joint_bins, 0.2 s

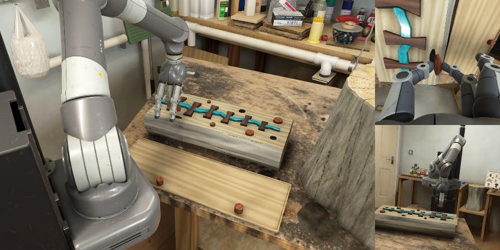R joints -78 45 -47 94 16 73 140, 463 402 179, -5 -4 -100, -77 -63 6, 14, tips 0 -19 176, 30 97 175, 0 18 178, -30 95 176. Torso joints 843. Base. Camera -34 -510 794, 43 70 -57, 85 -52 0

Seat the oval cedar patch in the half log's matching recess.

130 137 127 122 135 129 143 0 128 128 128 128 127 128 128 128 128 128 128 128 128 128 128 128
